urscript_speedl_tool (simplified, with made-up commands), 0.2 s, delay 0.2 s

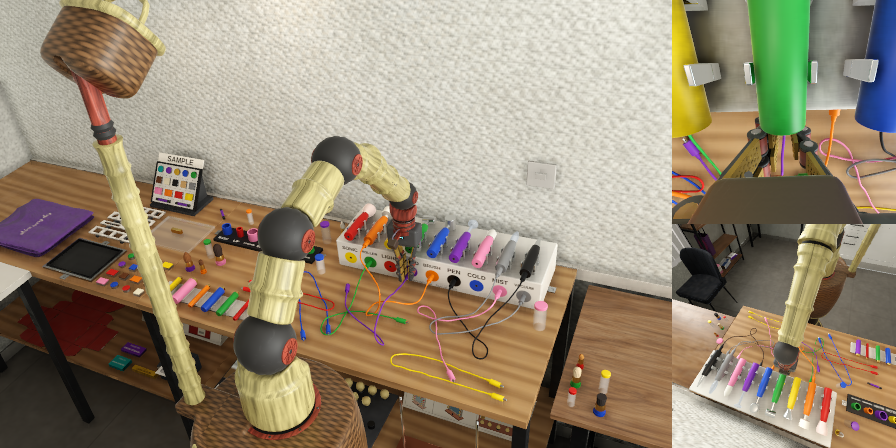R 74 1262 1539, -1 100 -1, 90 0 -44, 12. Base. Camera 1319, -6 57 82, 99 11 0

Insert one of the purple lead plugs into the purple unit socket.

speedl(in_tool([0.027, -0.001, -0.005, -0.03, 0.06, 0.00]), a=5)
rq_move(255)
set_base([0.000, 0.000, 0.00])
